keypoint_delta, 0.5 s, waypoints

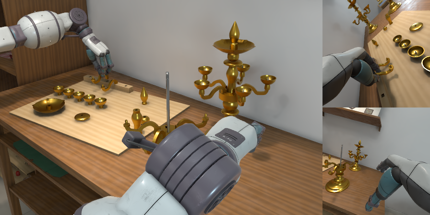R 95 386 566, 3 86 52, 65 -41 64, 119, tips 21 -14 152, 30 130 154, 6 130 155. L -277 577 1623, 10 99 11, -82 2 58, 3, tips 21 -46 153, 33 -69 155, 9 -70 154. Base. Camera 664, -1 42 91, 100 3 0

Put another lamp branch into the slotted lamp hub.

R500500500t500500500i500500500 L500479499505501496498501501t501484495i498509497m500506497 B500500500
